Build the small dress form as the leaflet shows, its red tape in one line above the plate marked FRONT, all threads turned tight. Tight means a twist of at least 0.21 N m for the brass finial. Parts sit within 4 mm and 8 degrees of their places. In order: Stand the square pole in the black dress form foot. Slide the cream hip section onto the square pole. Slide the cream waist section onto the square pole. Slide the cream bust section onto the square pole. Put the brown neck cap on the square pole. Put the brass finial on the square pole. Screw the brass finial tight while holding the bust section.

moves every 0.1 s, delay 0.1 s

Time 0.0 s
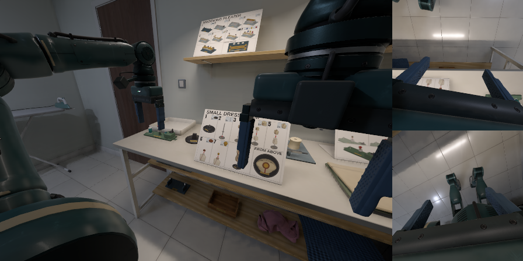C521 R532530284500600500579501438110e584489232 L461536358500600500421500562110e415495300 E538521

hold
R500498500 L500498500
R500494500e500494500 L500494500e500494500
R500487500e500486500 L500487500e500486500
R500481500e500480500 L500481500e500480500
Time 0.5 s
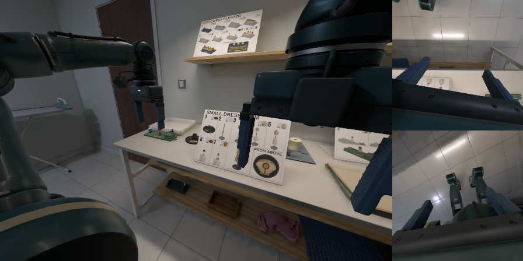C521 R532530284499600500579501438110e584490232 L461536358500600500421500562110e415495300 E538521

R500476500e499478500 L500476500e501478500
R500473500e499478500 L500473500e501477500
R500475500e499478500 L500475500e501478500
R500478500e500479500 L500478500e500479500
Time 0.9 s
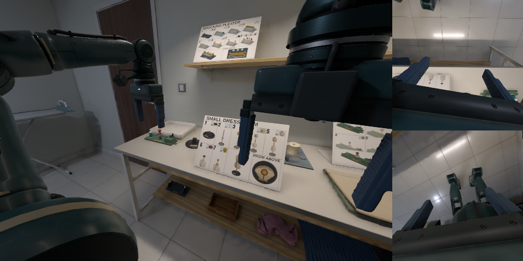C521 R532529284500600500579501438110e584489232 L461535358500600500421500562110e415494300 E538521

R500479500e500479500 L500479500e500479500
R500479500e500479500 L500479500e500478500
R500479500e500479500 L500479500e500478500
R500479500e500479500 L500479500e500479500
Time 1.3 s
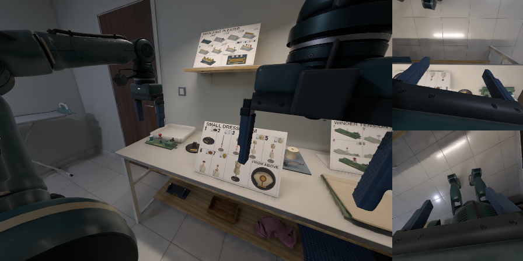C521 R532528284500600500579501438110e583490232 L461534358500600500421500562110e416495300 E538521

R500480500e500479500 L500480500e499480500
R500480500e500479500 L500480500e500479500
R500480500e500479500 L500480500e500479500
R500479500e500479500 L500479500e500479500
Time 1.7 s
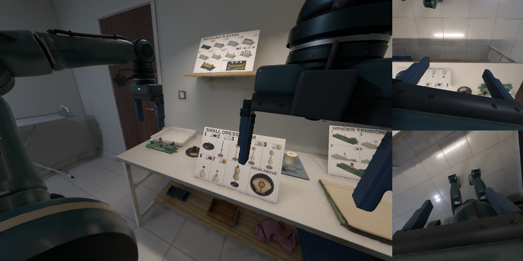C521 R532529284500600500579500438110e584490232 L461535358500600500421500562110e416495300 E538521

R500480500e500479500 L500480500e499479500
R500480500e501479500 L500480500e499479500
R500484500e501480500 L500483500e498480500
R500489500e501485500 L500489500e498485500
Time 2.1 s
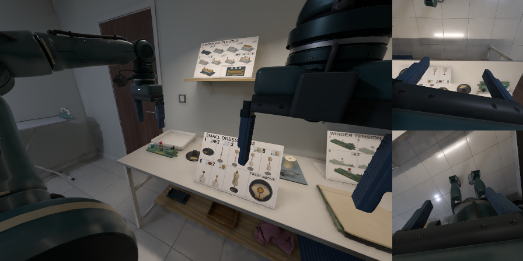C521 R532529284500600500579501438110e584489232 L461535358500600500421500562110e415494300 E538521

hold
hold
hold
hold
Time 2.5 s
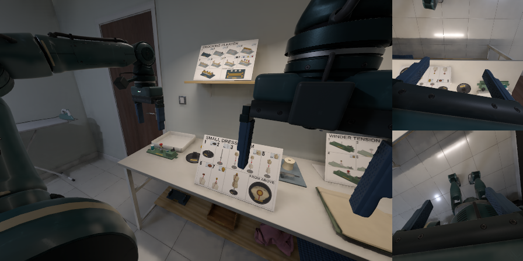C521 R532530284500600500578501438110e584489232 L461536358500600500421500562110e415494300 E538521

hold
E497501
E481507
E452519
E417532
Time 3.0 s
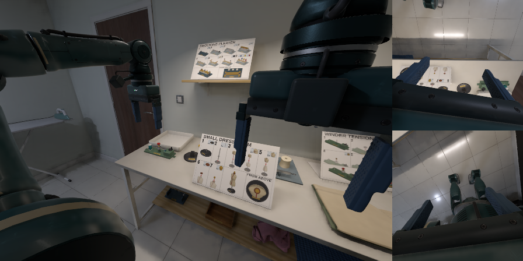C522 R530530285500600500581501441110e584489235 L456536357500600500419500559110e412494297 E536521

E386544
E366551
E361552
E373548
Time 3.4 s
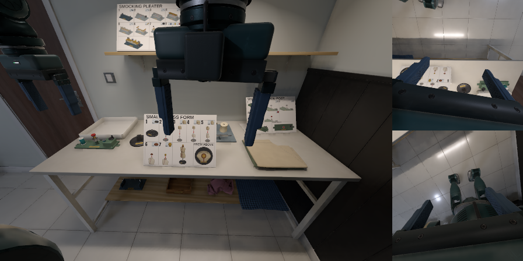C532 R500526292499600500599501483110e571484272 L403532324500600500401500517110e390490251 E510532

E398539
E434525
hold
hold
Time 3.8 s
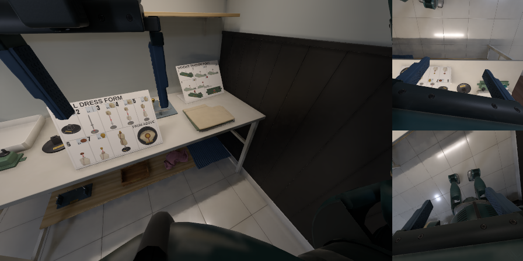C541 R474522288499600500597501525110e547481298 L372528277500600500403500475110e390486205 E486541

hold
hold
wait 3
L499500500
L498502499501498499500
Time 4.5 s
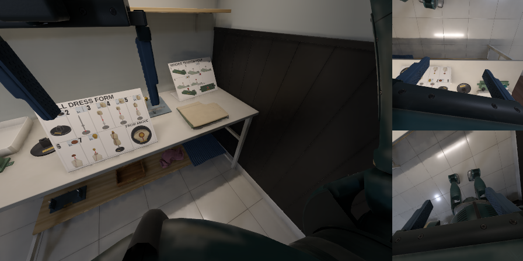C542 R472522287499600500596501527110e545481299 L371528273500600500404500473110e391486202 E484541

L496505497502496498500
L493508495504494497500e491512490
L491511495505492495500e487518488
L490516495506490494500e485523486
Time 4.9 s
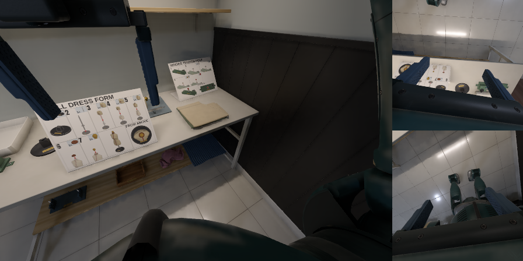C542 R472522287499600500596501527110e545481299 L368530272504600505406505466110e389489200 E484541

L490520496506488492500e485527486
L492524499507487491500e483532486
L494527503507486489500e481538488
L498530507507487488500e481542491
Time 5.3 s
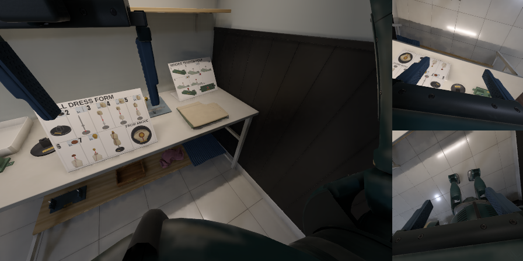C542 R473522287499600500596501527110e545481299 L365538271512598514413518453110e382500194 E484541

L503533513507487487500e481546496
L509533520507488486500e482548502
L516532527506490485500e483549509
L523529534505491484500e484551517
